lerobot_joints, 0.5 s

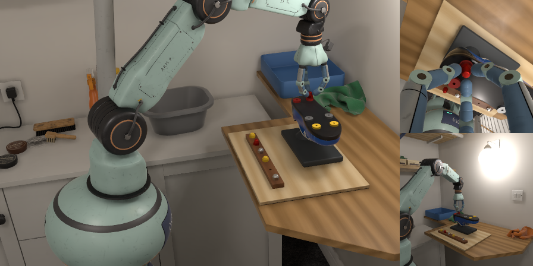R joints -27 33 71 -3 70 108, 521 266 1070, 0 0 -100, 18 -98 0, 18, tips 0 -17 147, 15 8 147, -15 8 146. Torso joints 291. Base. Camera 184 -1139 1690, 0 89 -46, 100 -4 -7
{"j1.pos": -27.3, "j2.pos": 32.9, "j3.pos": 71.1, "j4.pos": -3.5, "j5.pos": 69.9, "j6.pos": 108.2, "grip.pos": 12, "thumb_x.pos": 0.0, "thumb_y.pos": -16.9, "thumb_z.pos": 147.0, "index_x.pos": 14.5, "index_y.pos": 8.1, "index_z.pos": 146.9, "middle_x.pos": -14.7, "middle_y.pos": 8.3, "middle_z.pos": 146.2, "t1.pos": 290.8, "forward.pos": 0.0, "left.pos": 0.0, "turn_left.pos": 0.0}

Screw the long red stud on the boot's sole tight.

{"j1.pos": -27.3, "j2.pos": 32.8, "j3.pos": 71.4, "j4.pos": -3.4, "j5.pos": 69.6, "j6.pos": 47.0, "grip.pos": 12, "thumb_x.pos": 0.0, "thumb_y.pos": -16.1, "thumb_z.pos": 146.2, "index_x.pos": 14.2, "index_y.pos": 7.4, "index_z.pos": 146.9, "middle_x.pos": -14.8, "middle_y.pos": 8.4, "middle_z.pos": 146.2, "t1.pos": 290.8, "forward.pos": 0.1, "left.pos": 0.0, "turn_left.pos": 0.0}
